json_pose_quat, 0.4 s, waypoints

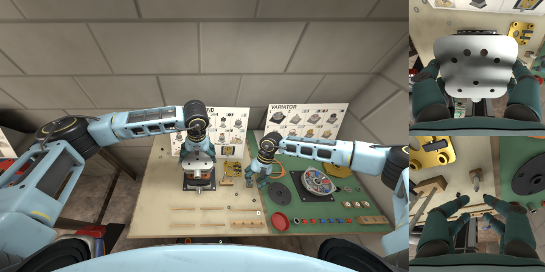R 354 -232 903, -33 9 -94, -25 -97 0, 23, tips 19 -20 131, 19 20 131, -19 19 131, -19 -20 131. L 405 24 1044, 0 1 -100, 0 -100 -1, 112, tips 19 65 131, 19 -69 129, -19 -68 129, -19 65 131. Base. Head 0 52. Camera 131 -1 1526, 62 0 -79, 0 -100 0
{"right": {"position": [0.354, -0.232, 0.903], "rotation": [0.023, -0.977, 0.124, 0.172], "gripper": 0.023, "thumb": [0.019, -0.020, 0.131], "index": [0.019, 0.020, 0.131], "middle": [-0.019, 0.019, 0.131], "ring": [-0.019, -0.020, 0.131]}, "left": {"position": [0.405, 0.024, 1.044], "rotation": [0.004, -1.000, -0.002, 0.002], "gripper": 0.112, "thumb": [0.019, 0.065, 0.131], "index": [0.019, -0.069, 0.129], "middle": [-0.019, -0.068, 0.129], "ring": [-0.019, 0.065, 0.131]}, "base": [0.000, 0.000, 0.000], "head": [-0.001, 0.901]}

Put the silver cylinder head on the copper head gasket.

{"right": {"position": [0.353, -0.233, 0.903], "rotation": [0.020, -0.977, 0.126, 0.172], "thumb": [0.019, -0.019, 0.131], "index": [0.019, 0.019, 0.131], "ring": [-0.019, -0.021, 0.131]}, "left": {"position": [0.405, 0.024, 1.024], "gripper": 0.103, "thumb": [0.019, 0.025, 0.135], "index": [0.019, -0.007, 0.130], "middle": [-0.019, -0.010, 0.131], "ring": [-0.019, 0.008, 0.131]}, "head": [0.002, 0.896]}
